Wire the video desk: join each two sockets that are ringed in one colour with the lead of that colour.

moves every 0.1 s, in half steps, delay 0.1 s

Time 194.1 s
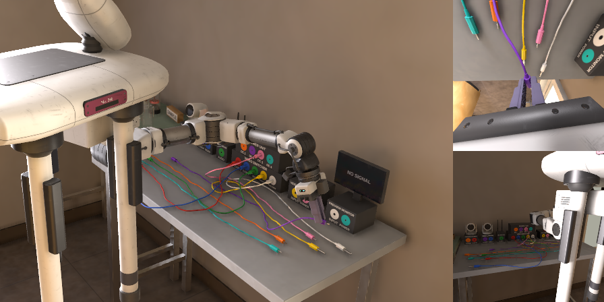C524 R581702580533592480553500585012e498664653

R438448579500470502500
R439454583500470502500
R439464589500470502500
R442478595500470500500e422486555
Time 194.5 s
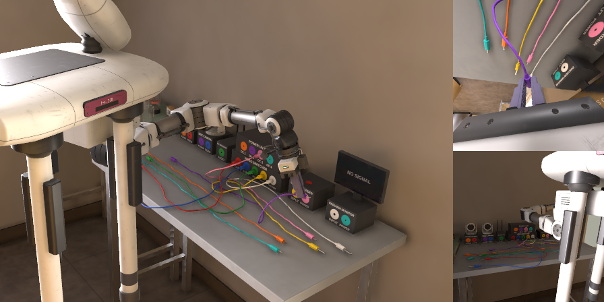C524 R567691598536592488532500595012e485657666

R442488597500470500500e417488551
R443494599500470502500
R445498599500470502500
R447500598500470500500
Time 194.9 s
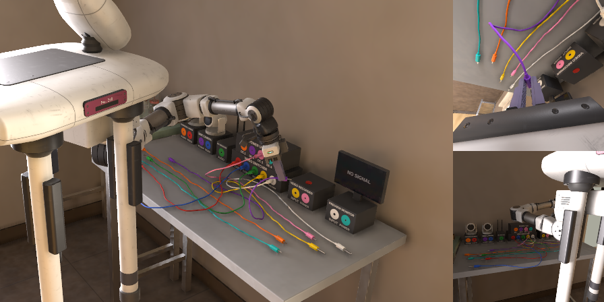C524 R555688619538592496510500600012e467655677

R445502599500470500500e413502530
R445502599500470500500e414500524
R445500599500470502500e416502519
R445500599500470502500e415504515
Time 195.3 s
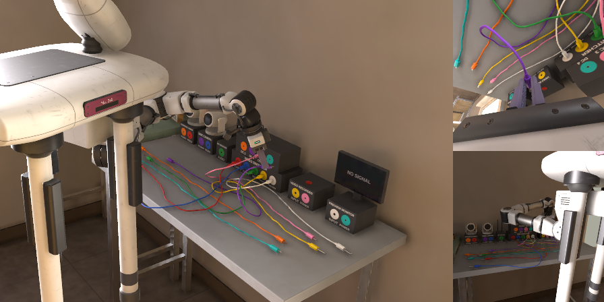C524 R541689643538592506484501599012e443657685

R445500599500470500500e415508511
R445500599502470500500e418508507
R445502599502470500500e424506502
R447506600500470502500e429506498
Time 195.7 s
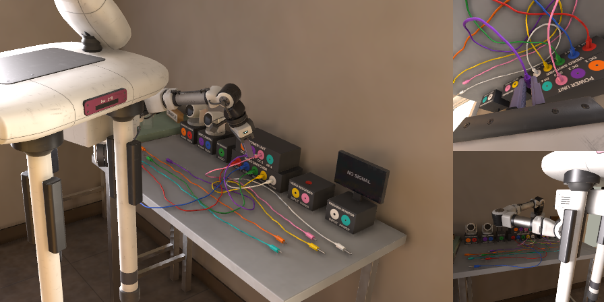C524 R531689662536592513465500594012e430658687

R453512600500470500500e439508497
R475528587500468500500
R498542573500470500500
R520550552500478502500
